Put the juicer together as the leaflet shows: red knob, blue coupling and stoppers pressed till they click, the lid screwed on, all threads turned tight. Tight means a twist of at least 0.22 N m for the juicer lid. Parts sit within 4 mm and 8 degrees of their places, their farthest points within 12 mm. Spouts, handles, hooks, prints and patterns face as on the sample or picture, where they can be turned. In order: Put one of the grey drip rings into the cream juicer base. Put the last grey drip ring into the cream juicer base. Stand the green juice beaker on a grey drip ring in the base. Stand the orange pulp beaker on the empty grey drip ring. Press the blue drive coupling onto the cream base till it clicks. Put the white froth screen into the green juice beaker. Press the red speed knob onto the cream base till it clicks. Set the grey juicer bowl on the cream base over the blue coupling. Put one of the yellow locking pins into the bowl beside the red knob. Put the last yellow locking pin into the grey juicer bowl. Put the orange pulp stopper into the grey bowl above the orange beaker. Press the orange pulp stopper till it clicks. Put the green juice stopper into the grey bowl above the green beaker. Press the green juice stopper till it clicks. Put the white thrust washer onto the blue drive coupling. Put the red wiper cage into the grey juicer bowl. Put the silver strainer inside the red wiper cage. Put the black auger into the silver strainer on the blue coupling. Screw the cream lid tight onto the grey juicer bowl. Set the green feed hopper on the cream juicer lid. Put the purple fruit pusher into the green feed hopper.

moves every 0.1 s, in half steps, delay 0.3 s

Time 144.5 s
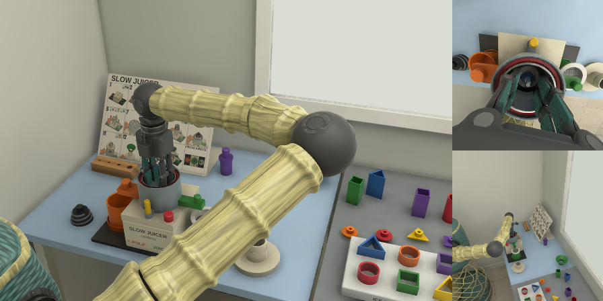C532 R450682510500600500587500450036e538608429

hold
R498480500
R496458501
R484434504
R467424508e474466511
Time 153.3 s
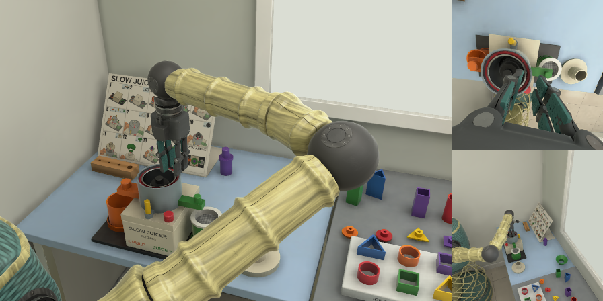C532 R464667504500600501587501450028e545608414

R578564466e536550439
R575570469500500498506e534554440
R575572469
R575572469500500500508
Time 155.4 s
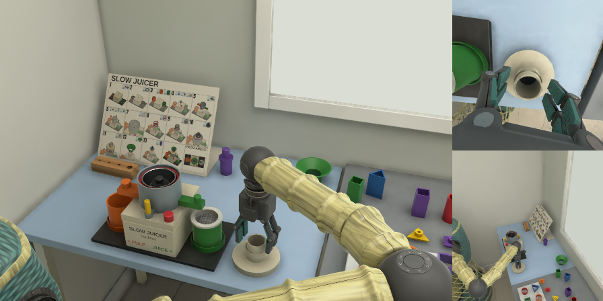C532 R514714484500600500587500450073e566641376

hold
R498498500500500500475
R498500500
hold
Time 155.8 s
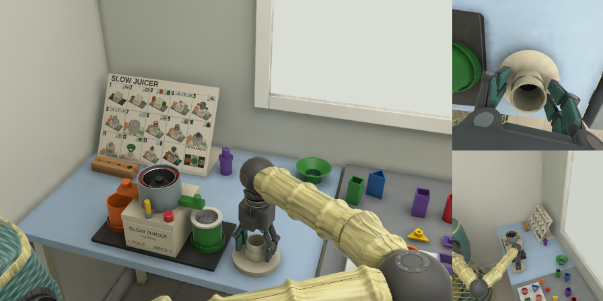C532 R514719484500600500587500450073e566642377

hold
hold
hold
R500480500500500500490
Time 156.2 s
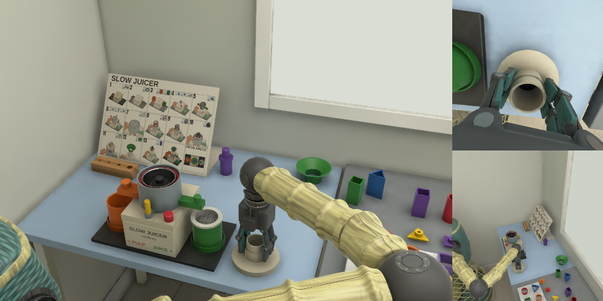C532 R514719483500600500587500450055e566642377

R498456500
R498426500e497482495
R495400503e495476497
R485390508e492466508
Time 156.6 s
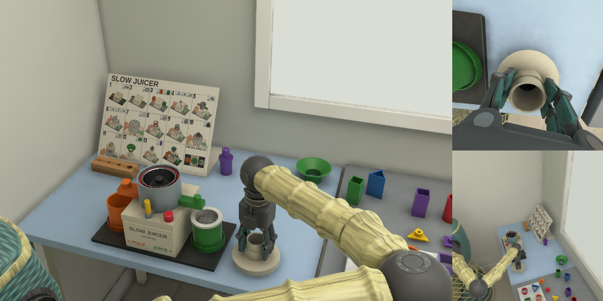C532 R514717483499600500587501450055e566642376

R470392514500496498500e489458521
R454402520498494499500
R440408526498494500500
R433410528500494500500
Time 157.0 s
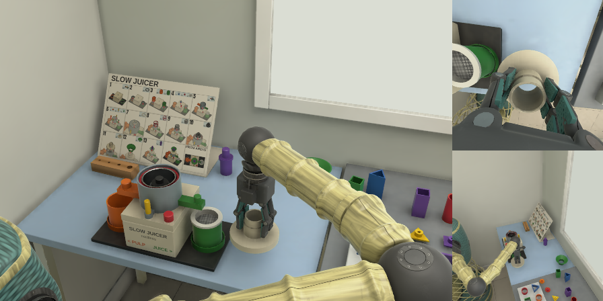C532 R512696484500600500587501451055e565637376

R431414528500494500500e477450553
R427422531500494500500
R420434535500492500500
R409448538500492500500
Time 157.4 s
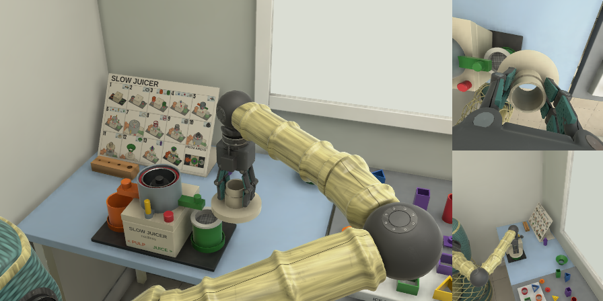C532 R499676490500600500589500455055e561625385

R403464539500494502500e458454577
R399482542500494502500e457466581
R399496542500494500500e453470582
R397506543500492500500e449472583
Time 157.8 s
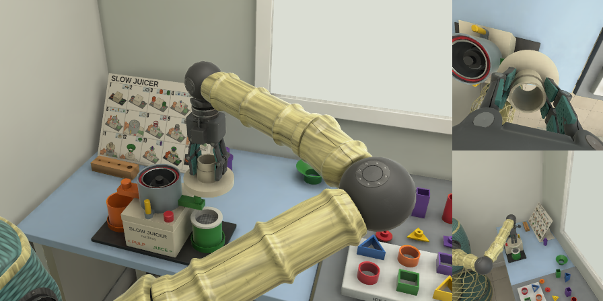C532 R481663497500600500591499460055e553613399

R401510540502492501500e449476577
R424512532e462486559
R452514521500498502500
R480508509
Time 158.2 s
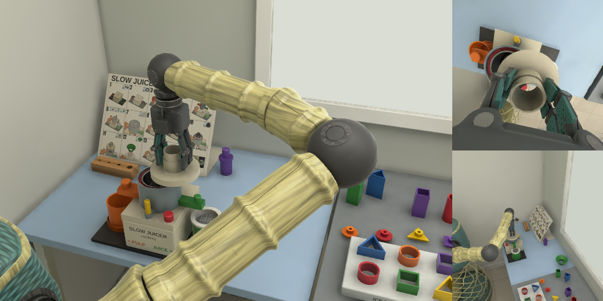C532 R459663506500600499594499465055e543606417

R494502501
hold
hold
R502512500
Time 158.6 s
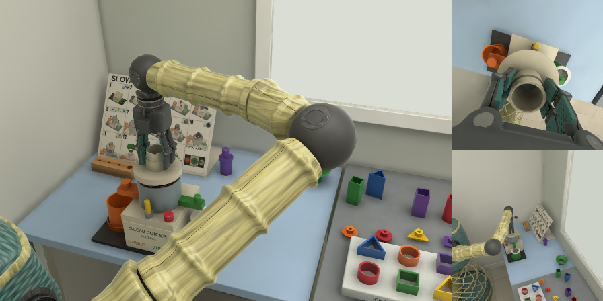C532 R450665510500600499594500466055e536603426

R502522500
R502526500
R500522500
R498514499
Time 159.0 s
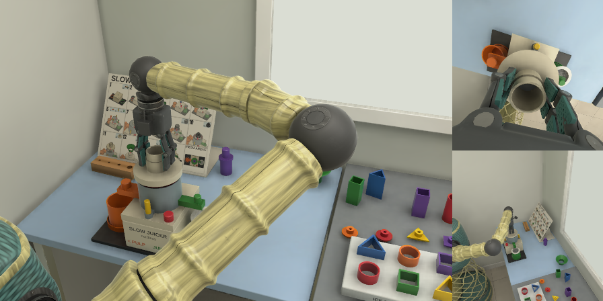C532 R450667510500600500594500466055e537604426

hold
hold
R500502500500528500500e498498499
R500502500500558500500
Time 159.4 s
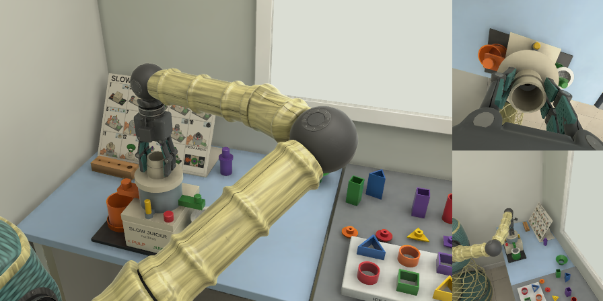C532 R451670510500600500594500466055e537605427

R500504500500584500500e488474493
R500504500500600500500
R500504500500608498500e481462490
R498504500500610498500
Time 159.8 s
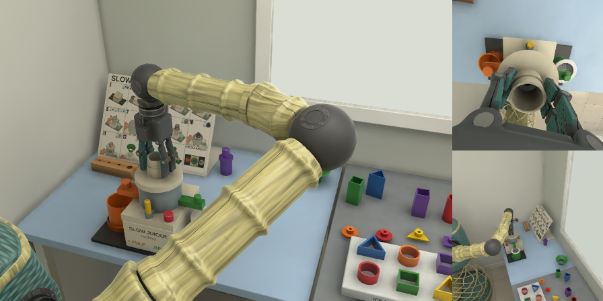C532 R451670510500600500581500441055e536604426

R500504500500610498500e477460489
R500504500500610498500
R500504500500608498500e471456491
R500504500500608498500
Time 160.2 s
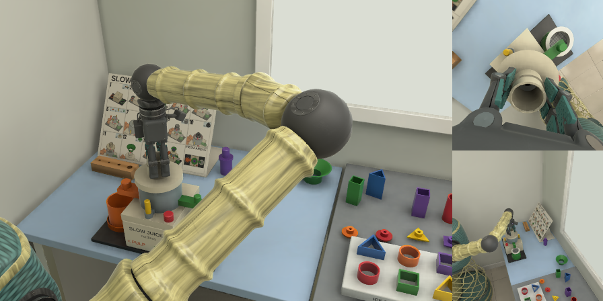C532 R451670510499600500513500401055e533595424

R500504500498610499500e463452491
R499504502498610499500e461452491
R500504502498608499500e457450492
R500504500498606499500e454450491
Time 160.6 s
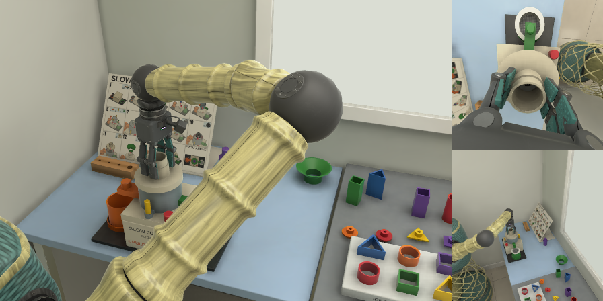C532 R451671510499600501437500423055e527586421

R500504500500596498500
R500504500500580498500e459462494
R500504500500560498500
R500502500500542498500
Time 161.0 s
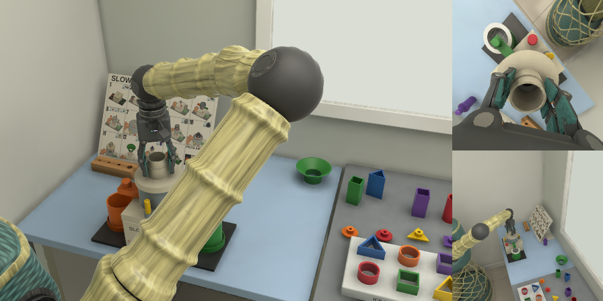C532 R450671510499600500400499492055e518575418

R500502500498524499500
hold
hold
R500502500500498498500
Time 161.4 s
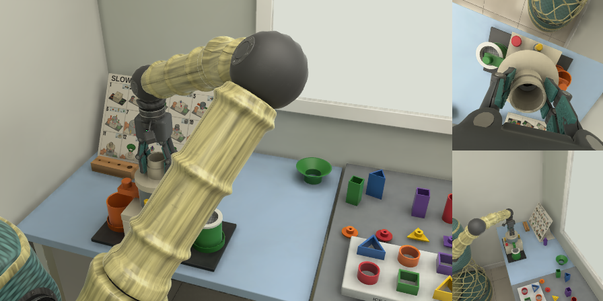C532 R450671510499600501405499530055e512568416

R500500500500494498500
hold
R500500500500494498512
hold
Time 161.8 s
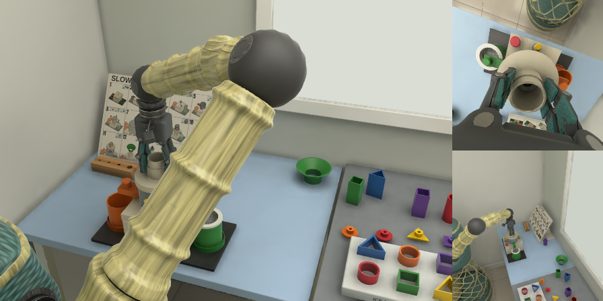C532 R450671510499600500405499532055e511568416

hold
hold
hold
hold
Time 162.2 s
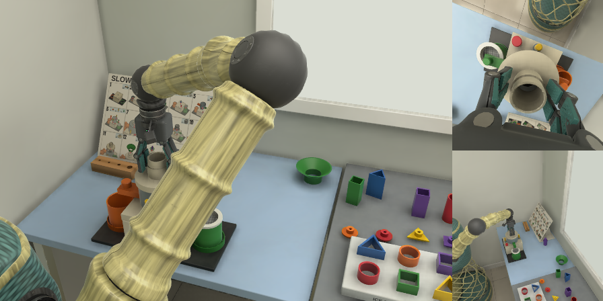C532 R451671510499600500404499529067e511568416

R500482500
R500462500e501496487
R498432500500500498500e498488478
R505416505499500496496e492482477
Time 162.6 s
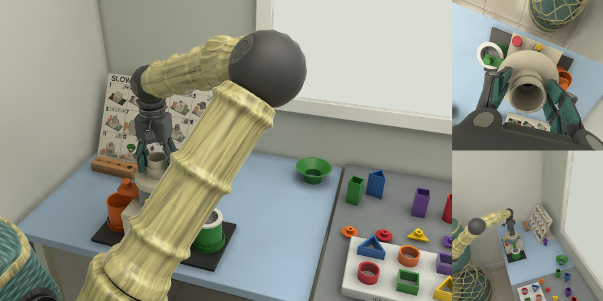C532 R451671510500600500404500528067e511568416

R533436525498498490500e488488495
R565470545494494485493e488500519
R586498561493492481500e488510534
R590508562495492481497e489512538
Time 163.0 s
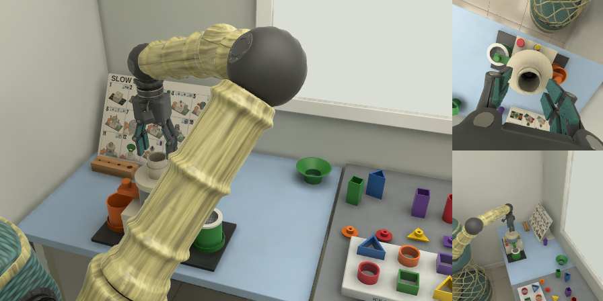C532 R452656511502600500404502528063e510566412

R587518558497494480500e490514542
R585526559497494480496e489516546
R583542557496492478500e488522549
R580552554496492478497e488526551
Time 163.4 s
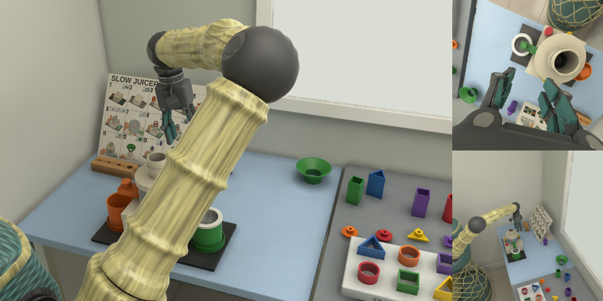C532 R470655523515599496404515523056e508567418

R575556551497492480500e488526551
R575560551497492480496e491528552
R575562551499492480500e491532552
R575562551499494480497e489534552
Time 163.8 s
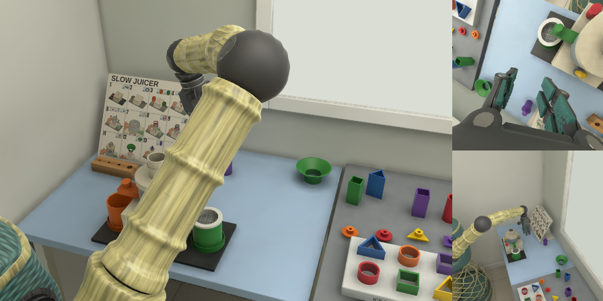C532 R487664535529596494406529517049e506572428

R575560551499494480500e489538552
R573560552499492480497e489540552
R575562551499492480500e488544551
R575560551501492479496e488546551
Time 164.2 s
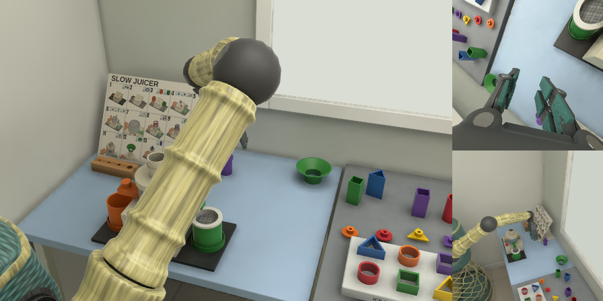C532 R503677546542591493410542512042e504579439

R575560551501492479500e490548550
R573560552499492482497e491552552
R573562552499492482500e489556552
R575562551501492479495e488560551
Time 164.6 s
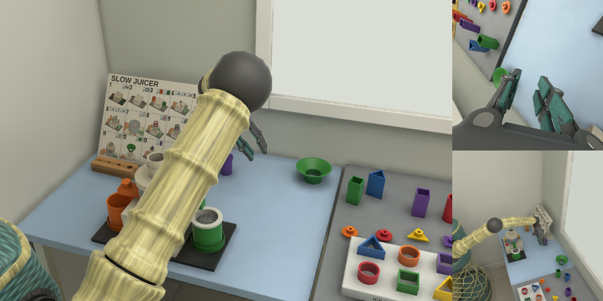C532 R519689557555584495417555507035e502588451

R573558552501492479500e490566548
R568554547501492481500
R553544536502492485500
R535530524501494489500
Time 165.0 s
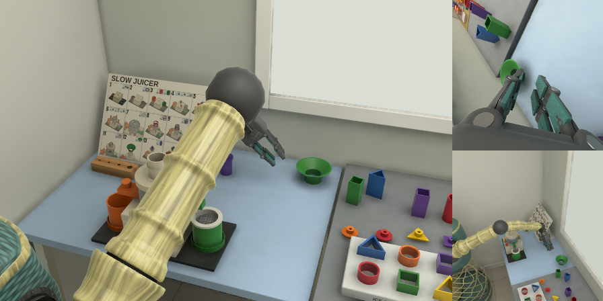C532 R536702568566575497425566502027e500601462

R516514513
hold
hold
hold
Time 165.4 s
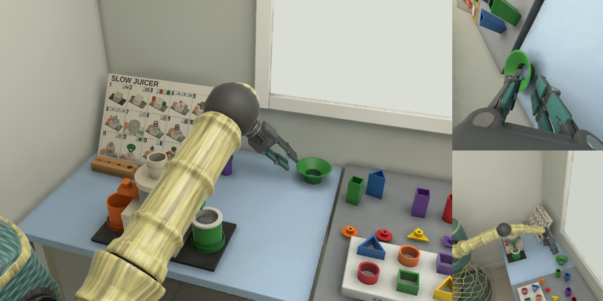C532 R546710575572569500431572500027e498612469

R514514498
R527528499
R533536500
R529528501
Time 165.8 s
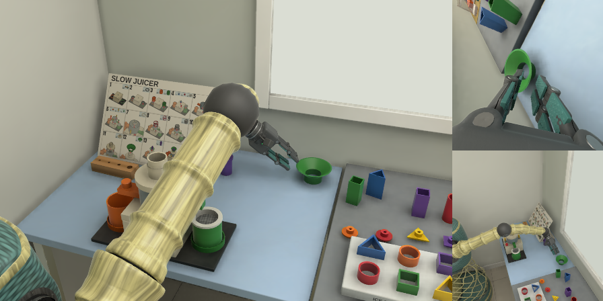C532 R546710575572569500431572499027e498612470

R516516500
hold
R500498500
R500498500500500500480
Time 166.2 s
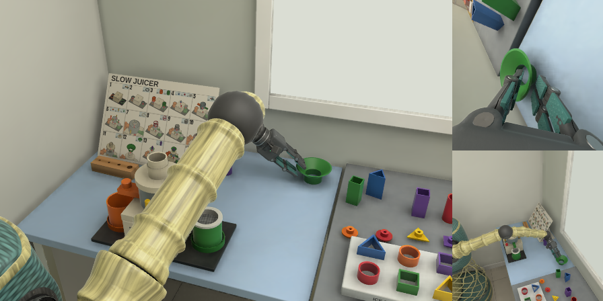C532 R553717575572569500431572499027e500617471

Re506504499
hold
hold
hold
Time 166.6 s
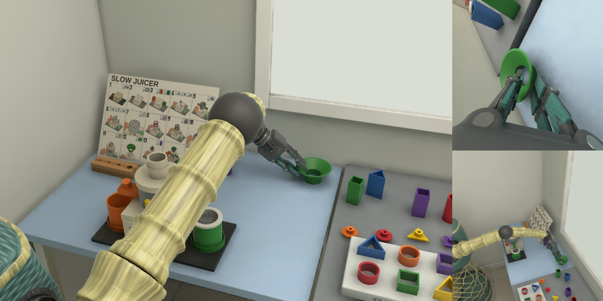C532 R553717575572569500431572499015e500618471

R498498499500500498497
R498498499500500500506
hold
hold
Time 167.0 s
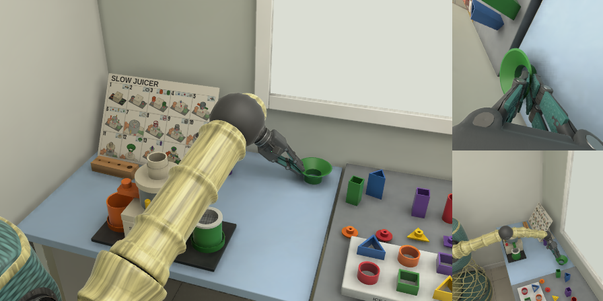C532 R553717575572569500431572499007e501619471

R500500500
hold
hold
hold
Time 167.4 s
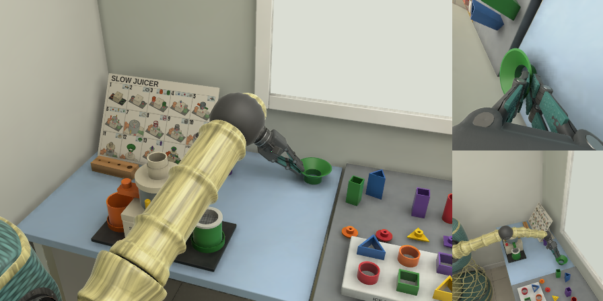C532 R553717575572569500431572499007e501618470

R496482499
R488462495500502500500
R460446481500506500500
R431442466500508500500e483440482
R417438459500510498500e476432477
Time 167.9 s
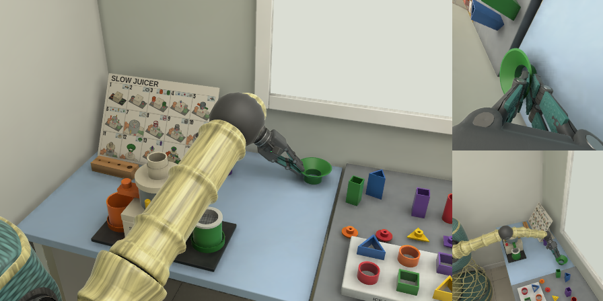C532 R553716575572569500431572499007e501617470

R417436457500512498500e472434478
R417438457500512500500
R417438457498512500500
R417438457498514500500
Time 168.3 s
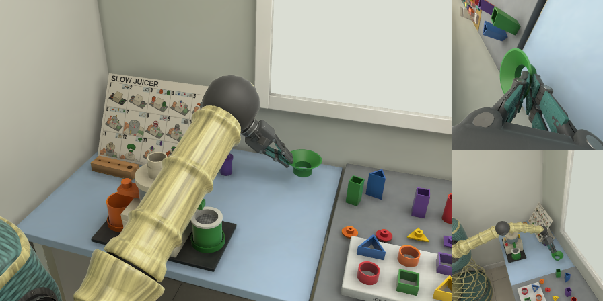C532 R541704569573569497431573503007e497605466

R415438458498514500500e467448477
R415438458498512500500e471450474
R417440457498512500500e467452475
R415438458500512500500e463452476
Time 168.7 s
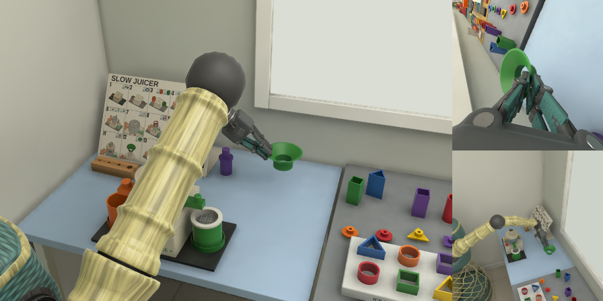C532 R523691560572569491432573509007e490591461

R415438458500512500500e461454477
R417438457498512500500e461456477
R417440457498512500500e461458477
R415440458498512500500e461460475
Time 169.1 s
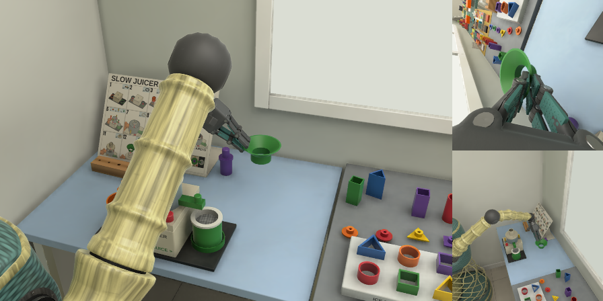C532 R507680552571569486433573514007e483580456

R415438458500514500500e459462475
R415438458500514500500e458464474
R417438457498512500500e458464474
R417440457498512500500e456466474
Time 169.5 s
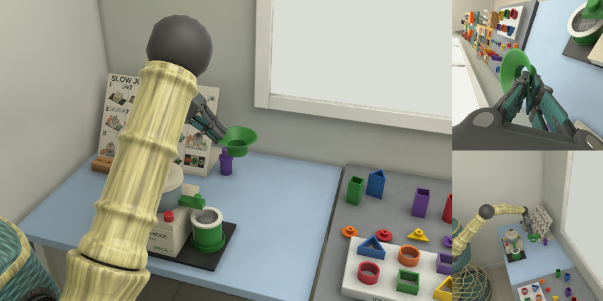C532 R487665542570569480434573520007e474571450

R415442458500512500500e455468476
R410452455500512500500e453472479
R405466452498514500500e452478483
R403490452498514500500e450486492
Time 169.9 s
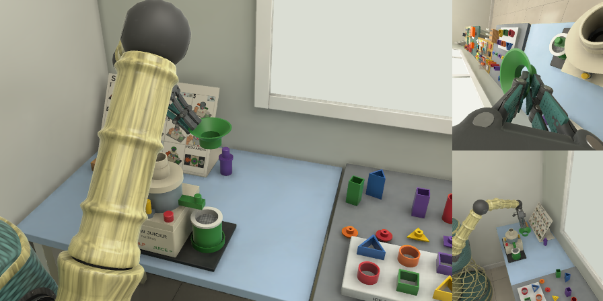C532 R469652532568569474436573526007e465563444

R408510455498512500500e452492498
R429520464498510500500e464496503
R453520477500508500500e477500506
R479514489
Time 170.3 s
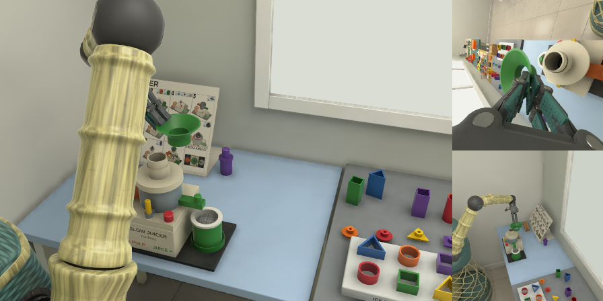C532 R450645523565569468439572531007e455557440

hold
hold
hold
R498508499
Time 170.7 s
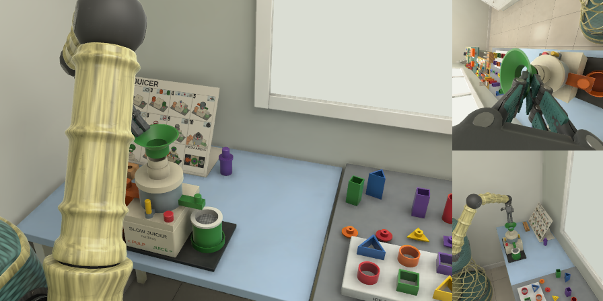C532 R439648517564568464441573534007e449557440

R497518497
R497524497
R500524498
R500524500
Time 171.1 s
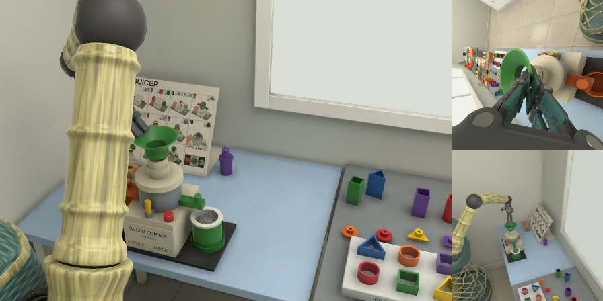C532 R438650517563569464440573534007e449557440

R500524500
R500516500
hold
hold
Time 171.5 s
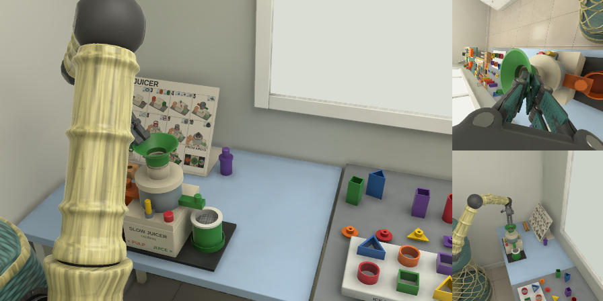C532 R438655517563569464440573534007e449558442

hold
hold
R498498500500500500516
hold
R500500498
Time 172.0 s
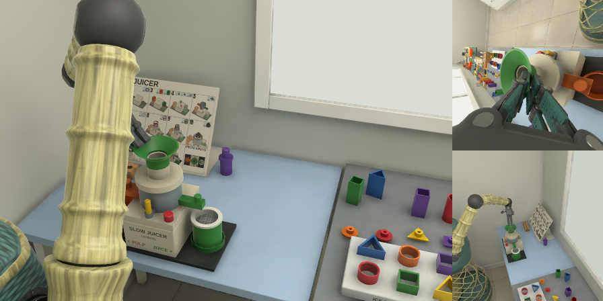C532 R438656517563569464440573534007e449559443

hold
R500500500
hold
hold
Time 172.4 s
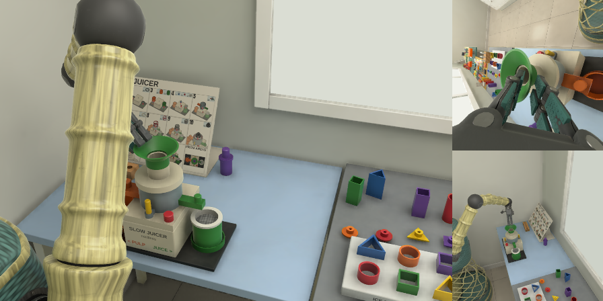C532 R438656517563569464440573534023e448559443

hold
R489488507e499502502
R479474516e493504506
R482468536501500506500
R496470557505500511500
R530490569508500515500e535520522
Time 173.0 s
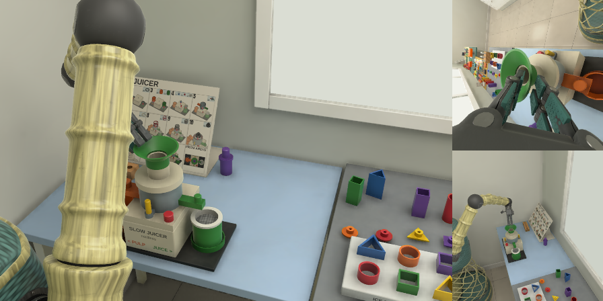C532 R438655517563569464440573534023e448559443

R560514573511500518505e562528523
R577528575514500521500e572534523
R577532575514500521509e574538522
R572536572514500521500e572540525
